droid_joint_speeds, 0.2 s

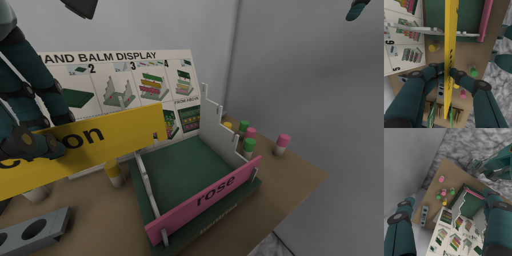R joints 100 120 -72 129 -63 95 91, 268 -399 344, 1 0 -100, -54 84 0, 126, tips 0 -75 146, 12 74 147, -12 74 147. L joints 100 42 -79 125 -97 86 -74, 350 31 208, 19 1 -98, -98 -3 -19, 0, tips 0 10 144, 12 -7 146, -12 -7 146. Torso joints 479. Base. Head -30 33. Camera 185 -44 292, 72 -42 -55, -50 -87 0

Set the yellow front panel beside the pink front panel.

[0.00, 0.00, 0.00, 0.00, 0.00, 0.00, 0.00, 0.00, 0.000, 0.000, 0.000, 0.000, 0.000, 0.000, 0.000, 0.000, 0.000, 0.21, -0.91, -0.08, -0.66, -0.01, 0.01, 0.27, 1.00, 0.000, 0.000, 0.000, 0.000, 0.000, 0.000, 0.000, 0.000, 0.000, -0.001, 0.000, 0.000, 0.00, 0.00, 0.00]
